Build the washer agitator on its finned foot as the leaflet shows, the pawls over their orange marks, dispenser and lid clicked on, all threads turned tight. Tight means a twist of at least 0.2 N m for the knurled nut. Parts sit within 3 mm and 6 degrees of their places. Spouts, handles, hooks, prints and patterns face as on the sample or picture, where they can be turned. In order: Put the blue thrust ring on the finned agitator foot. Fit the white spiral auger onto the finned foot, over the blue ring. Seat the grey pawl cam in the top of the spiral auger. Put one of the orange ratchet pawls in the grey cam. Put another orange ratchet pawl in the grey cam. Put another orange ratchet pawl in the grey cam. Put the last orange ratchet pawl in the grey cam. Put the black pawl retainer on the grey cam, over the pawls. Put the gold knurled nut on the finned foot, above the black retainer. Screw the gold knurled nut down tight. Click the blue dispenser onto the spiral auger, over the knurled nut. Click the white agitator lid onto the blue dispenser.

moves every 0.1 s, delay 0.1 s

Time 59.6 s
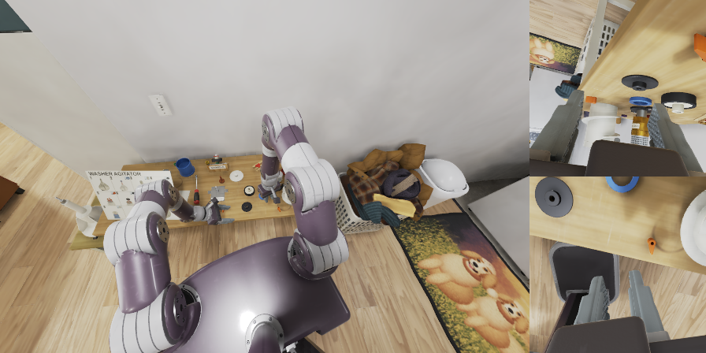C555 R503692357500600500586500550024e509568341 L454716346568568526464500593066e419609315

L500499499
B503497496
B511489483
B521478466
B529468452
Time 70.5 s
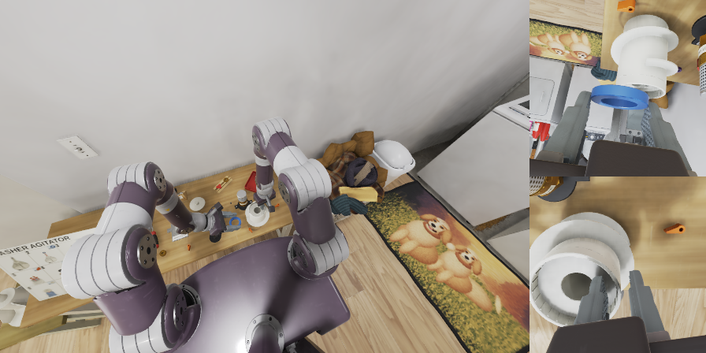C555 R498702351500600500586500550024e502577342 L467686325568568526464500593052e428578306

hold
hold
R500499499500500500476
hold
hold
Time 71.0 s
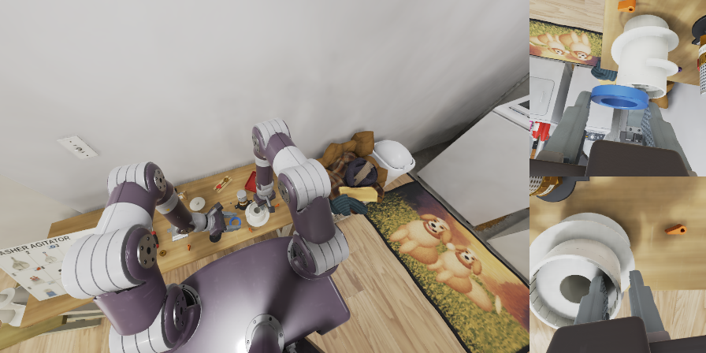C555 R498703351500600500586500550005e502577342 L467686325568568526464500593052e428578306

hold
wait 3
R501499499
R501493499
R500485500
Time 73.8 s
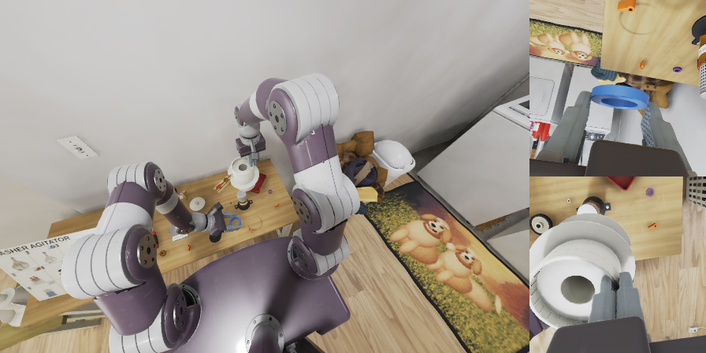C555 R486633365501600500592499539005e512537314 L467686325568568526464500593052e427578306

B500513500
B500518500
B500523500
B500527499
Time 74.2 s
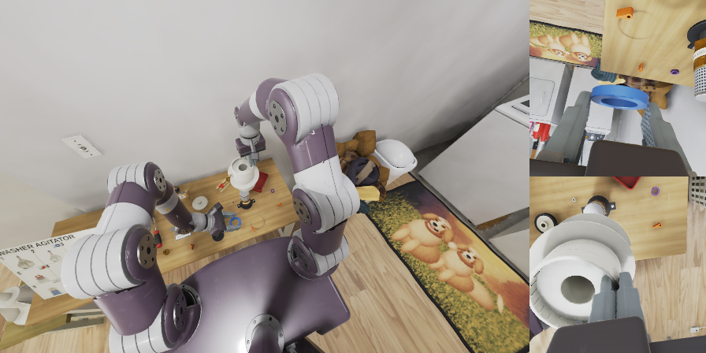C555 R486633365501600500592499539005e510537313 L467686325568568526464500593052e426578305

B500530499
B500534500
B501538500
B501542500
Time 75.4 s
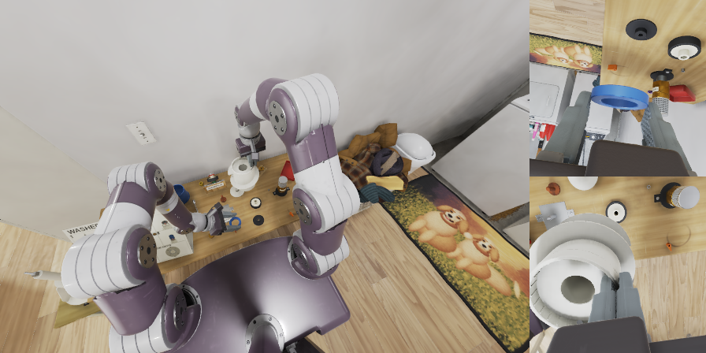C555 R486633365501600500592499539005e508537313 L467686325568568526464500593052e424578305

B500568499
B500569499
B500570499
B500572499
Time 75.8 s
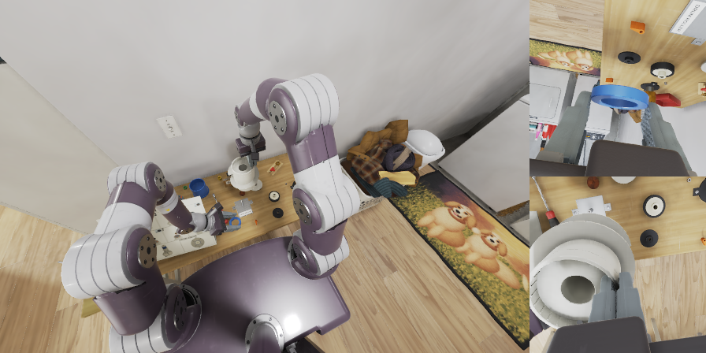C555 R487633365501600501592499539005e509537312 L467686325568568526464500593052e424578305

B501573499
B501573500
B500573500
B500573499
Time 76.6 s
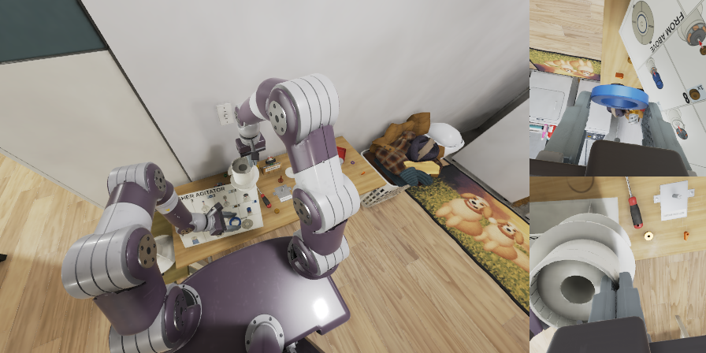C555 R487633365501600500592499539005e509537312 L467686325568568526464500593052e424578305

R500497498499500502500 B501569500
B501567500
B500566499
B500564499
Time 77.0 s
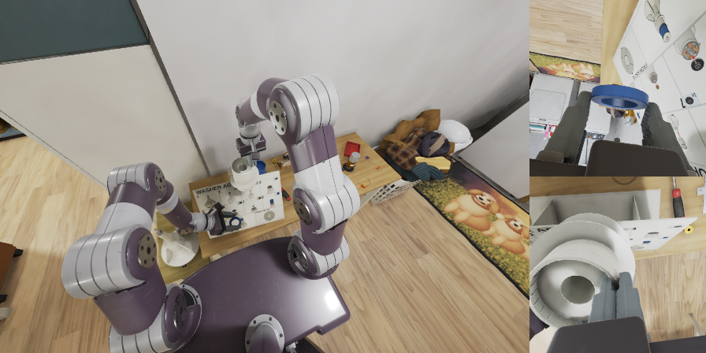C555 R487633365500600500592500539005e510537313 L468686325568568526464500593052e425578305

B500561499
B500558499
B500556500
R501497500 B501553500
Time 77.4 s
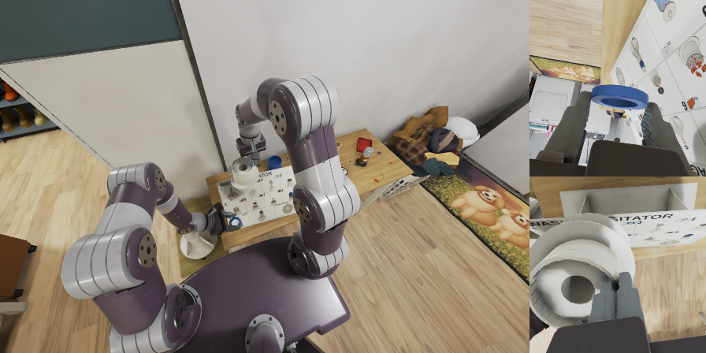C555 R487633365500600500592500539005e510537313 L468686325568568526464500593052e425578305

B501549499
B500546499
B500542500
B500539500
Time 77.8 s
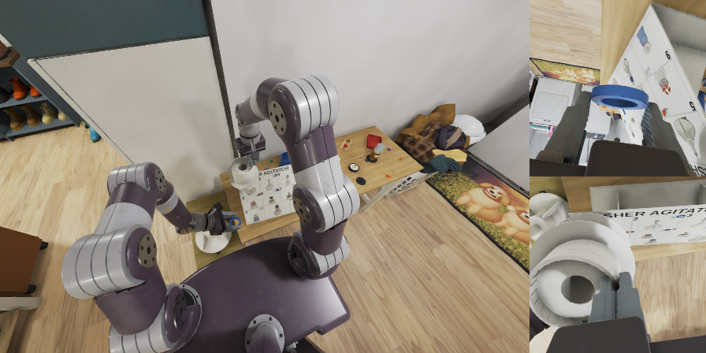C555 R487633365500600500592500539005e511537313 L468686325568568526464500593052e426578305

B500535500
B500531500
B500526500
B500522499
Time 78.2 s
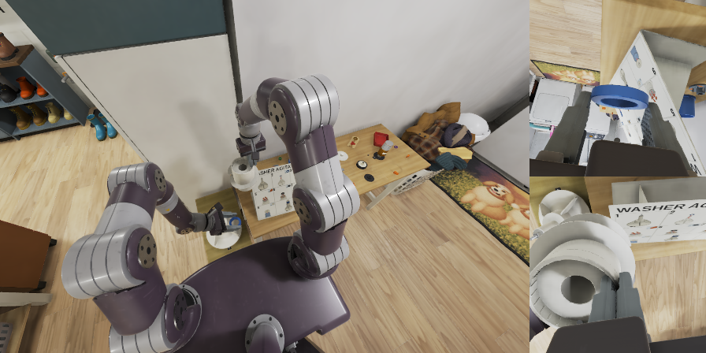C555 R487633365500600500592500539005e512537314 L468686325568568526464500593052e427578306

B500518499
B500513500
B500509500
hold
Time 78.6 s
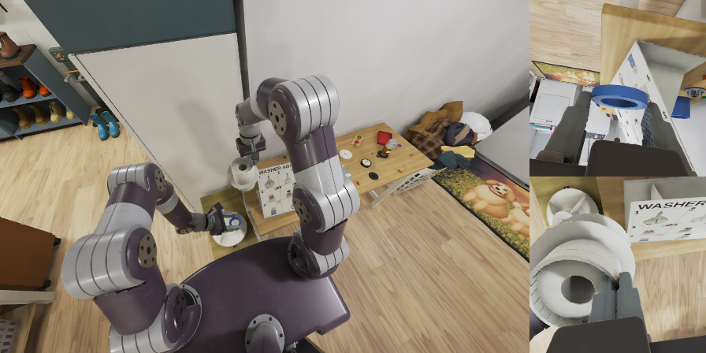C555 R487633365500600500592500539005e513537314 L468686325568568526464500593052e428578306

hold
hold
hold
hold
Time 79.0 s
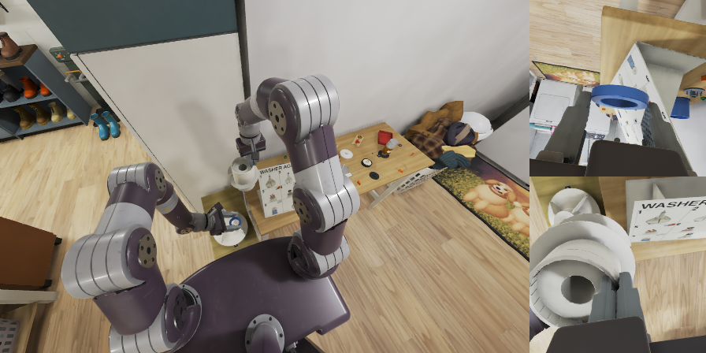C555 R486633365500600500592500539005e512537314 L467686325568568526464500593052e428578306

hold
L495500503
L489501510
L482503517
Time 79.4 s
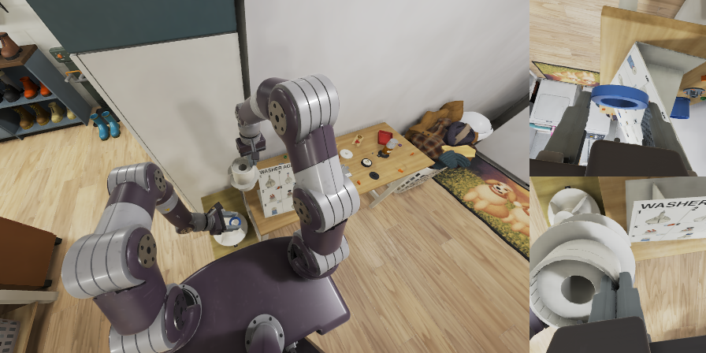C555 R486633365500600500592500539005e512537314 L466687326568568526464500593052e426578307

L476504523
L472505528500499501500
L470505529
L471506528
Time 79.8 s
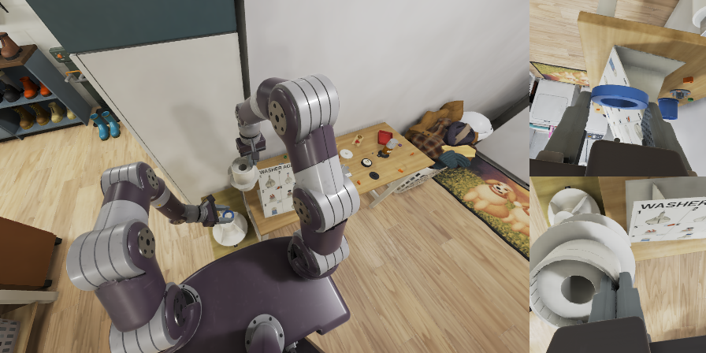C555 R486633365500600500592500539005e513537314 L455689338568568526463501593052e419582309

L475507525
L483509517
L490509509
L496505503501499500500
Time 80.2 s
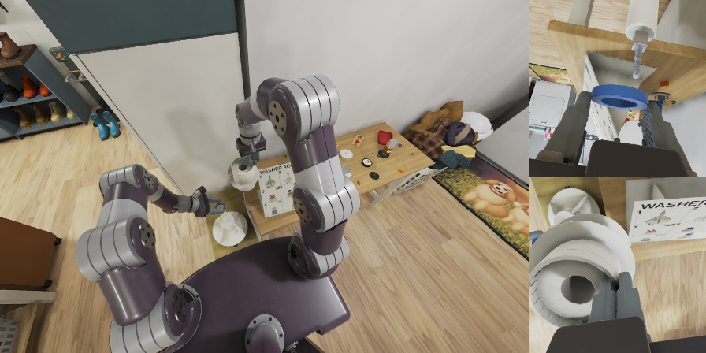C555 R487633365500600500592500539005e513537314 L446693347568568526463501593052e414588311

L499501500
hold
L501499499
hold
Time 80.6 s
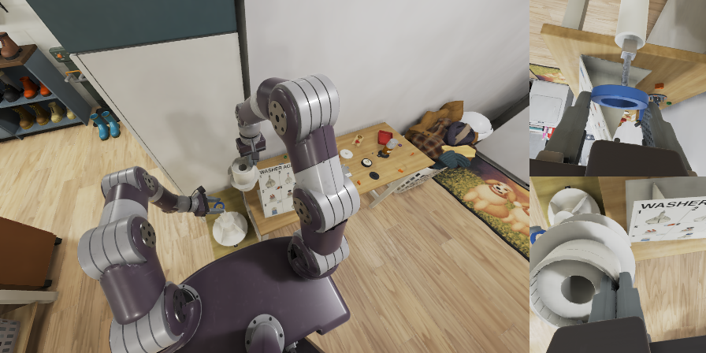C555 R486633365500600500592500539005e513537314 L445694348568568527463500593052e414589312

hold
L502504501
L502510502
L501518502
L501523500
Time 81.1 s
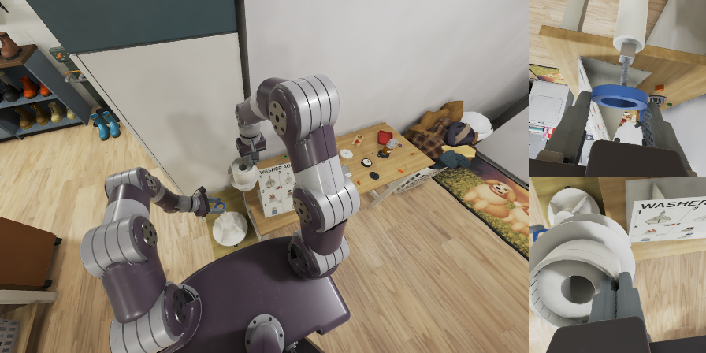C555 R486633365500600500592500539005e513537314 L445698349568568527463500593052e414594313

L500521499
L500515499
L500508499
hold
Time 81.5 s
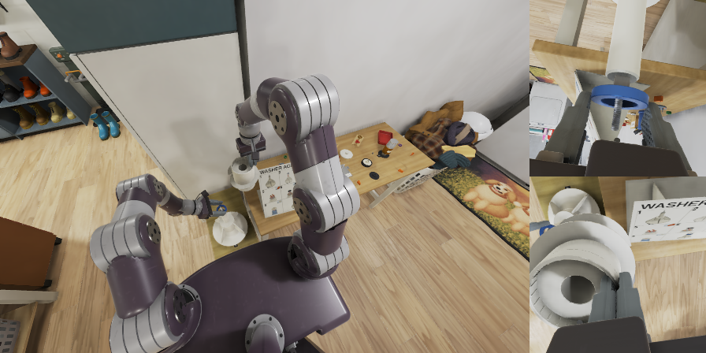C555 R487633365500600500592500539005e513537314 L446706349568568527463500593052e414601313

hold
hold
L500502499
L500506499
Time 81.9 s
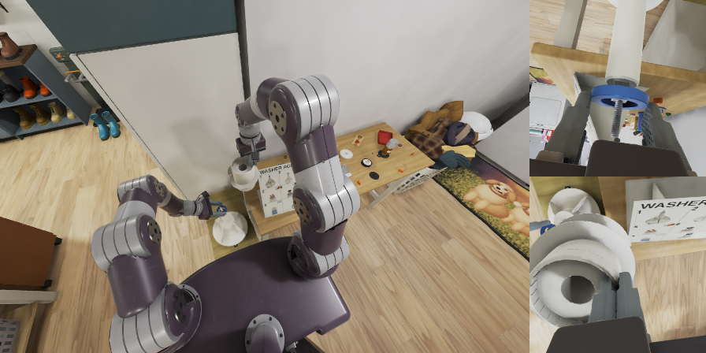C555 R486633365500600500592500539005e513537314 L445707349568568527463500593052e414601314

L500508498
L501509498
L501511499
L500513499
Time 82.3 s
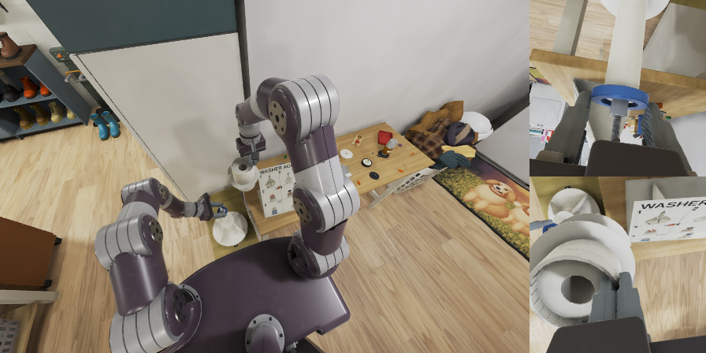C555 R487633365500600500592500539005e513537314 L446712349568568527463500593052e414606314

L500515499
L500517499
L500519499
L500520499
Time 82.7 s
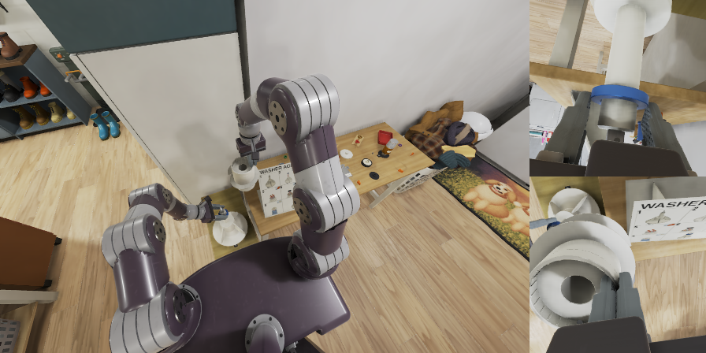C555 R487633365500600500592500539005e513537314 L446720349568568527463500593052e413614314

L500521499
L500521499
L500520499
L500520499
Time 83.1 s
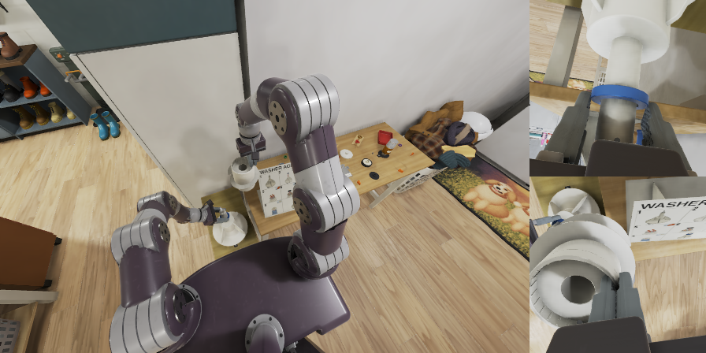C555 R487633365500600500592500539005e513537314 L445730349568568527463501593052e414625312

L500518499
L501516499
L500514499
L500512499
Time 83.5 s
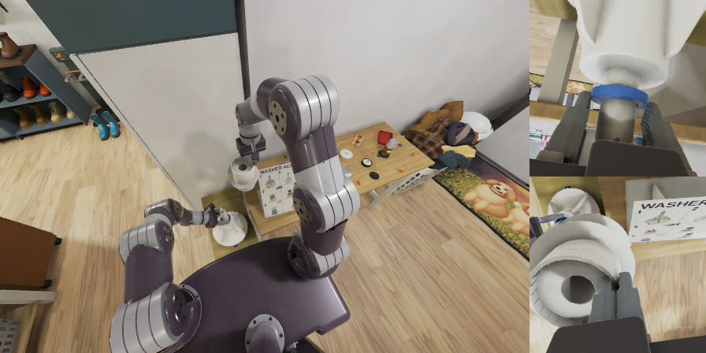C555 R487633365500600500592500539005e513537314 L446738349568568527463500593052e415633311

L500507499
L501504499
hold
L500499499
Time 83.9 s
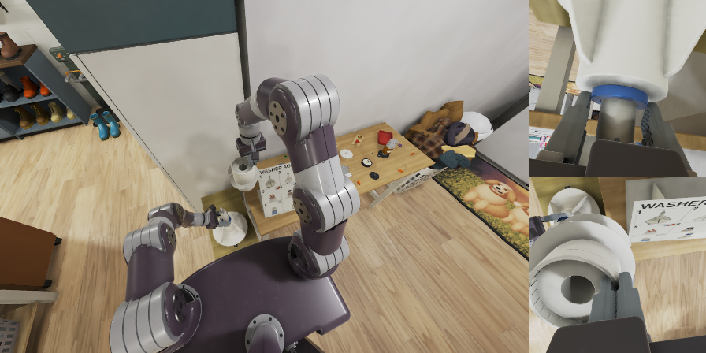C555 R487633365500600500592500539005e513537314 L446740349568568527463500593052e415636310

hold
L500499499
L500499499500500500515
hold
hold
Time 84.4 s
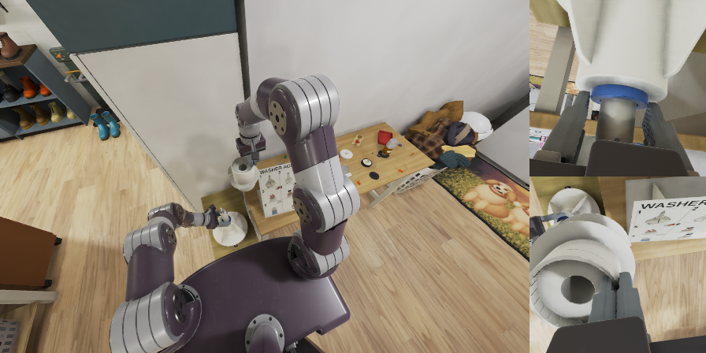C555 R487633365500600500592500539005e513537314 L445740349568568527463500593067e415636310

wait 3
L500498499
L495493497
L489488494
L483481491
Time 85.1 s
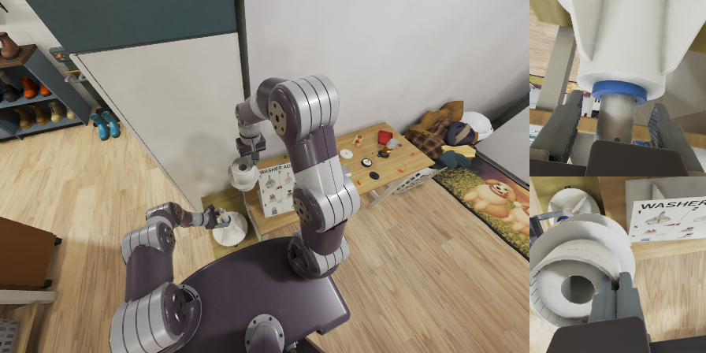C555 R486633365500600500592500539005e513537314 L443738348568568527463500593067e413633310

L478477490
L480479491
L486484493
L492485495499502501500
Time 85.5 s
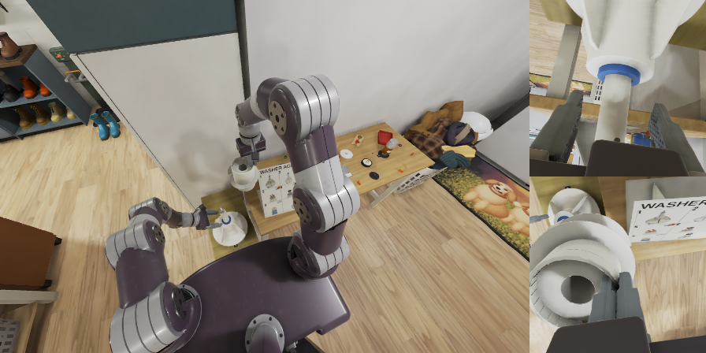C555 R487633365500600500592500539005e513537314 L435729345568568528462500593067e406624309

L496483496498503502500
L495475494495507503500
L490465492493512505481
L486458490492516509500
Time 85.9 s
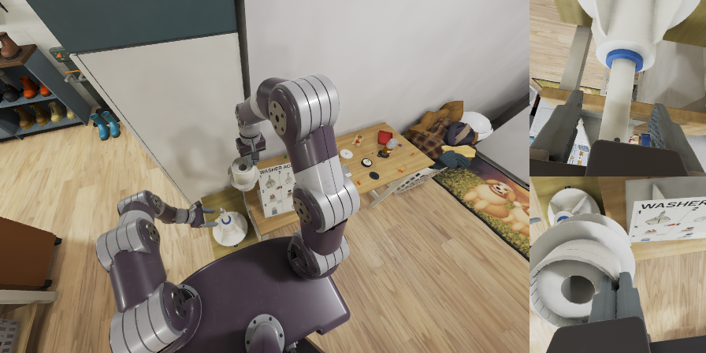C555 R487633365500600500592500539005e513537314 L431719343566573516472504596062e405611311

R500497498 L484454488491517512500
R495502496 L482452488492518514500
R488508494 L481452489493518516500
R480516490 L480452490495517518500
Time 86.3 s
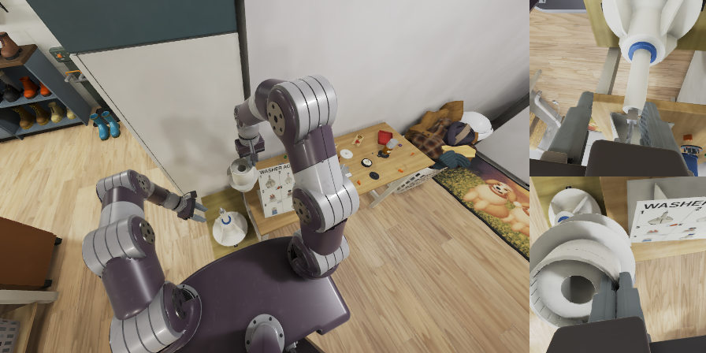C555 R484635364500600500592500539005e511538315 L423698338550586492496511599048e408588312

R472522488 L479452491498516519500
R467526485 L478452492501514520500
R466527484 L479452493504512520500
R465528485500499502500 L480453494506509519500
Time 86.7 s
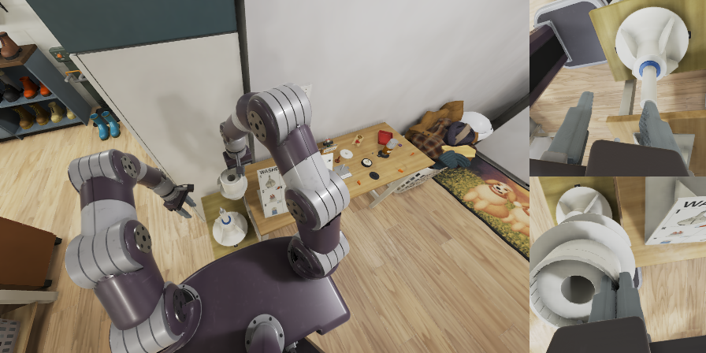C555 R470648359500600500592500539005e501544318 L413678335520597487513510599048e417564305

R466528485 L482456496508507517500
R468528485 L486465497508504512500
R471526487 L491476498507501508500
R480521491 L496488499
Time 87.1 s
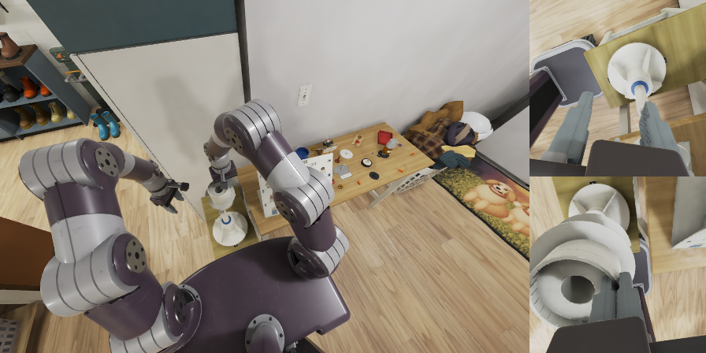C555 R456661354500600501592500540005e489553320 L406663334501600499518501598048e422550295

R489515495 L500496500501500501500
R496506498
hold
hold
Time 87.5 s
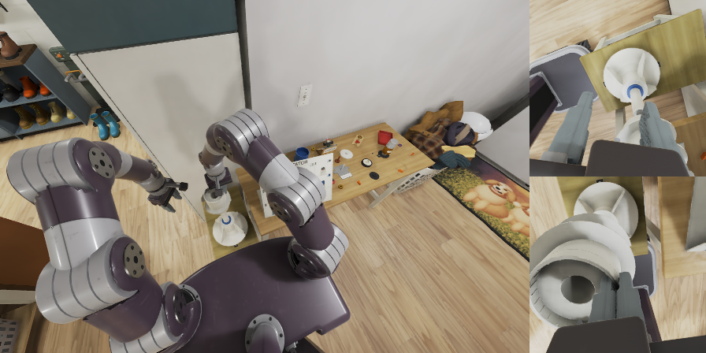C555 R453666352500600500592500540005e487557321 L406662334500600500518500598048e423549294

L501498498
hold
hold
R501503499499501501500
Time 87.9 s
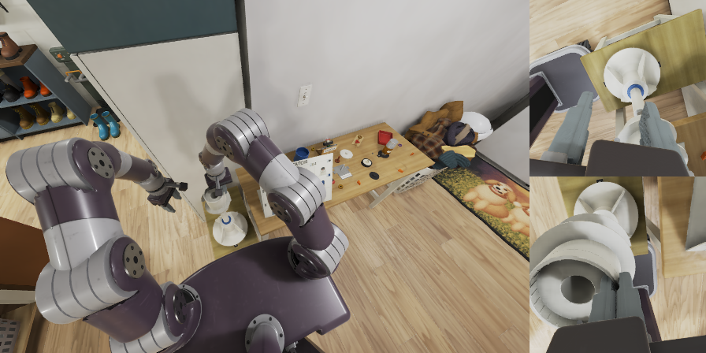C555 R453666352500600500592500540005e486557321 L406662334500600500518500598048e423549294

R502508499499502501500
R502511500
R501514500
R501520498
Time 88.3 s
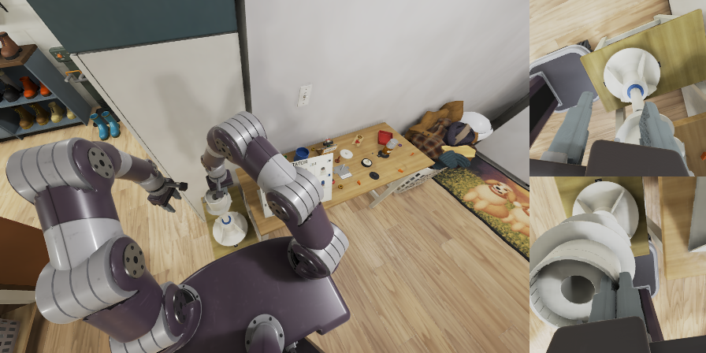C555 R453672353499600500592501538005e485561323 L406662334500600500518500598048e423549294

R501524498500500501500
R501519499
R501512499
R501507498
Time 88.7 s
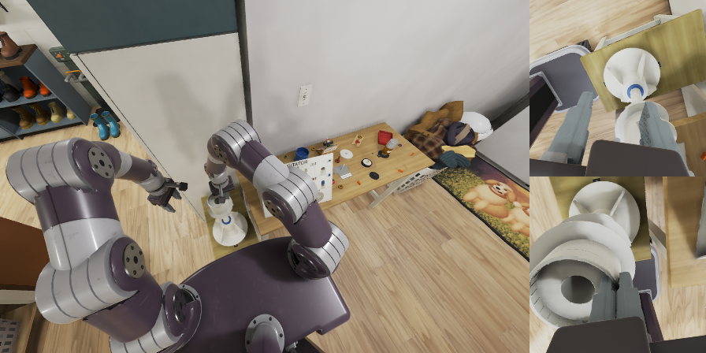C555 R453682353499600500592500538005e482567325 L406662334500600500518500598048e423549294

R501503498
R501500499
hold
hold
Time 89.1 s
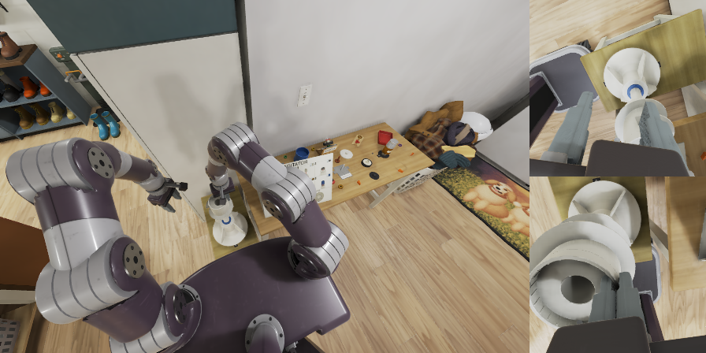C555 R453684352499600500592501538005e481569326 L406662334500600500518500598048e423549294

hold
R501503499
R501509499
R501512499
R501514499
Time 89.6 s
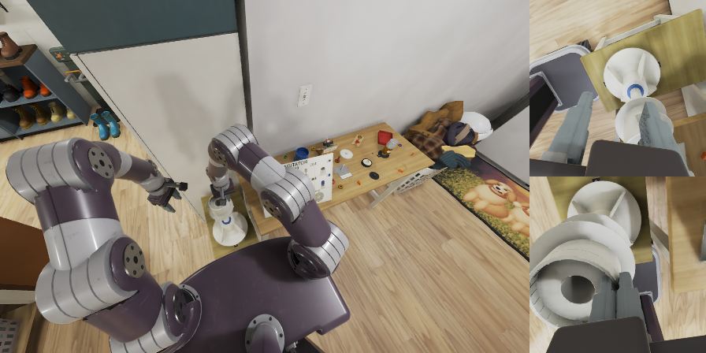C555 R453687353499600500592501538005e480572327 L406662334500600500518500598048e423549294

R501516498
R501517498
R501517498
R501517499
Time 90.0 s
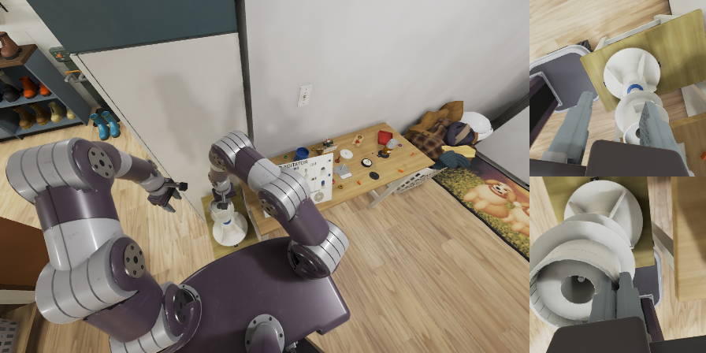C555 R453696352499600500593501538005e478579329 L406662334500600500518500598048e423549294

R501517499
R502516499
R502515499
R502513498
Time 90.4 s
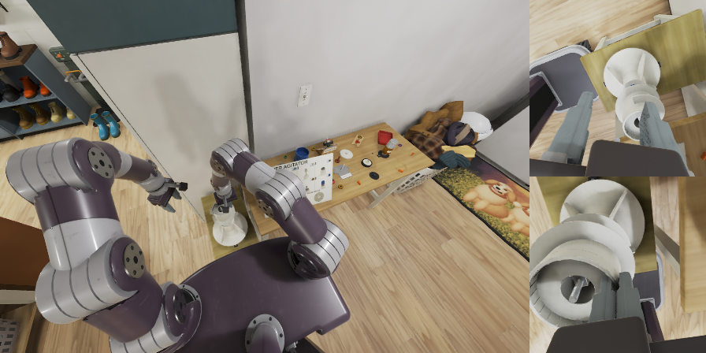C555 R453705353499600500593501538005e477587331 L406662334500600500518500598048e423549294

R502511498
R502508498
R502505498
R502502498
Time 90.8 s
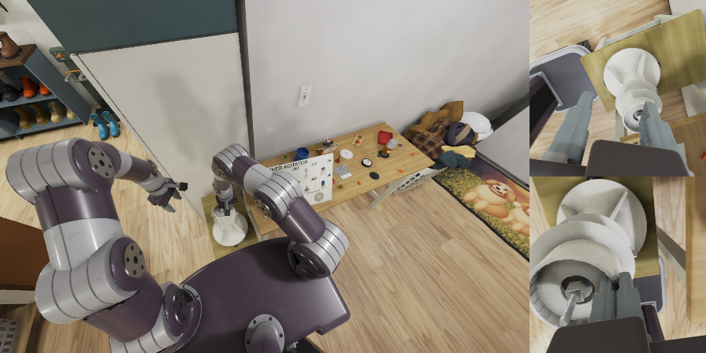C555 R453710352499600500593501538005e476591331 L406662334500600500518500598048e423549294

hold
hold
R501497499500500501500
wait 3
R501497499500500501515
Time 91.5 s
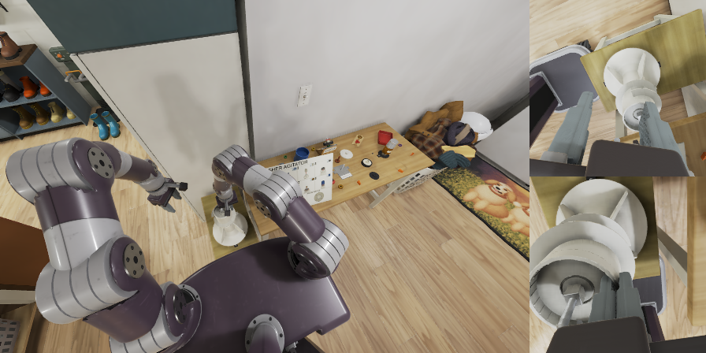C555 R453711353499600500593501538005e476591331 L406662334500600500518500598048e423549294

R501499499500500500500
hold
hold
hold
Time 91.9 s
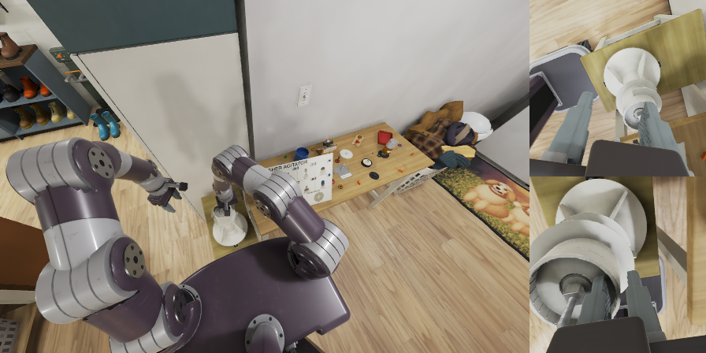C555 R453711353499600500593501538020e476592332 L406662334500600500518500598048e422549294

R501496499
R502489499
R503479499
R503468499
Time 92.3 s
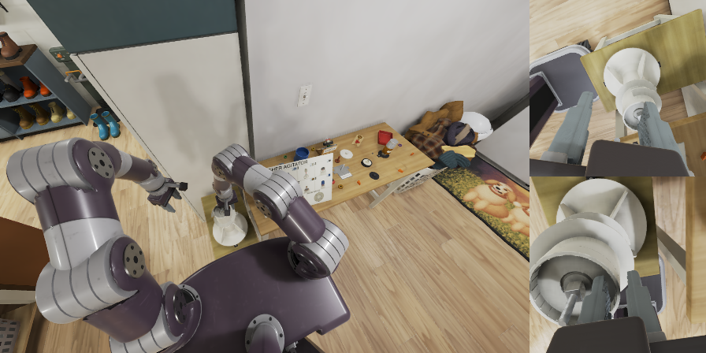C555 R453708353499600500593501538020e477587331 L406662334500600500518500598048e423549294

R509467499500501500500
R518473499500503499520
R530483499499506499500
R544492498499509500500
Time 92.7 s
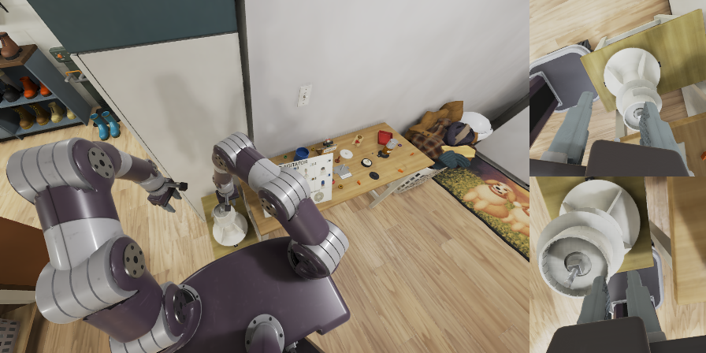C555 R459695352499600501594501535040e482575330 L406662334500600500518500598048e423549294

R551498498500511500500
R554500498500512499500
R555502498500512499500
R555503497500511499500
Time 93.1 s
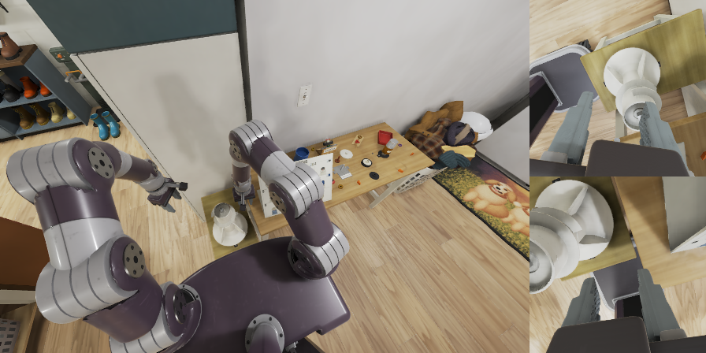C555 R481694351499600500598501518040e495571335 L406662334500600500518500598048e422549294

R554505497500511499500
R554507498500511499500e532503520 Le500501500
R554509497500511500500e535506524 Le500501499
R554510497500512500500e541508521
